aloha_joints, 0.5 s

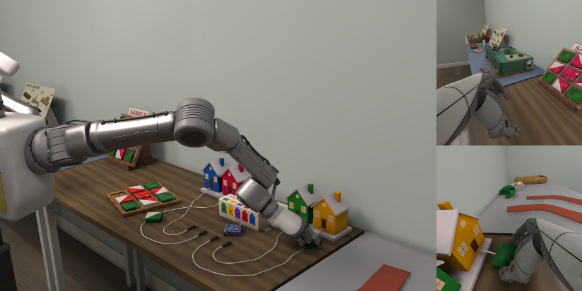R joints 75 98 -121 83 -134 45 -10, 439 -829 20, 55 -28 -79, -49 -87 -3, 32, tips 13 17 134, 16 84 135, 7 47 71, -11 44 63. L joints 101 78 -111 138 -142 74 -13, 535 283 141, 51 -35 -79, -53 -85 3, 38, tips 13 -14 134, 16 -88 135, 7 -47 80, -11 -43 71. Torso joints 660. Base. Camera -885 -1223 745, 85 44 -29, 45 -89 -5
[1.766, 1.369, -1.934, 2.415, -2.484, 1.298, -0.218, 0.37, 0.013, -0.014, 0.134, 0.016, -0.088, 0.135, 0.007, -0.047, 0.080, -0.011, -0.043, 0.071, 1.301, 1.714, -2.110, 1.442, -2.331, 0.791, -0.174, 0.31, 0.013, 0.017, 0.134, 0.016, 0.084, 0.135, 0.007, 0.047, 0.071, -0.011, 0.044, 0.063, 0.660, 0.000, 0.000, 0.000]

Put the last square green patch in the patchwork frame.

[1.767, 1.370, -1.934, 2.416, -2.485, 1.298, -0.218, 0.37, 0.013, -0.014, 0.134, 0.016, -0.088, 0.135, 0.007, -0.047, 0.080, -0.011, -0.044, 0.070, 1.355, 1.782, -2.083, 1.482, -2.302, 0.832, -0.268, 0.17, 0.013, 0.031, 0.132, 0.017, 0.069, 0.133, 0.007, 0.048, 0.068, -0.011, 0.047, 0.060, 0.660, 0.000, 0.000, 0.000]
